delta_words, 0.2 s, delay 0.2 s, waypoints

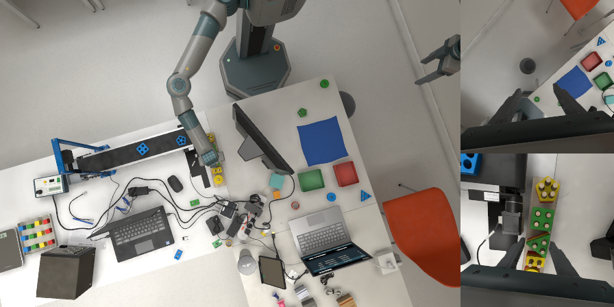R -103 1409 80, 0 100 -1, 97 0 24, 65. L 782 1004 423, 0 100 0, -32 0 -95, 84. Base. Camera 1462, -1 100 9, 100 1 0

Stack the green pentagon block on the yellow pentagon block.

R left 1 up 28 near 2 tipaway 0 L right 1 tipaway 0 B500501500
